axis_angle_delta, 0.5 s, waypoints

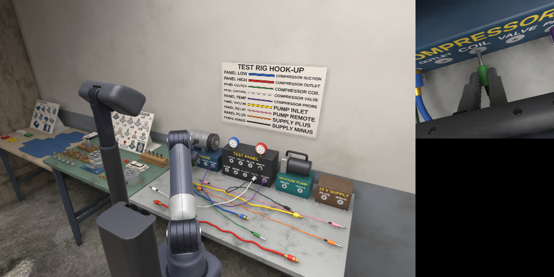R 636 354 868, 50 0 -87, -1 -100 0, 13. Base. Camera -466 -441 1643, 77 49 -41, 52 -85 -3

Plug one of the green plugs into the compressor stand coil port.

position: 1.3 0.1 0.0; rotation: 0.24 -0.50 0.83 0.1; gripper: 0.0
base: 0.0 0.0 0.0
